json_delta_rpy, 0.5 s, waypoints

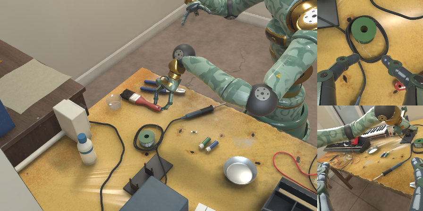R 346 -86 240, 7 99 -7, 92 -9 -37, 83, tips 0 -50 96, 0 49 97. L 514 195 114, 50 29 -81, 54 -84 3, 23, tips 0 18 96, 0 -16 97. Camera 545 890 792, -3 -72 -70, -99 11 -7

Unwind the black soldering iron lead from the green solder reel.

{"right": {"position": {"x": 0.1, "y": -0.4, "z": -0.1}, "rotation": {"roll": 0.0, "pitch": -0.1, "yaw": 0.0}}, "left": {"position": {"x": 45.8, "y": -30.5, "z": -48.1}, "rotation": {"roll": 0.5, "pitch": 1.9, "yaw": -1.7}, "grip": 0.29, "thumb": {"thumb_x": 0.0, "thumb_y": 0.3, "thumb_z": 0.1}, "index": {"index_x": 0.0, "index_y": -0.7, "index_z": 0.1}}}
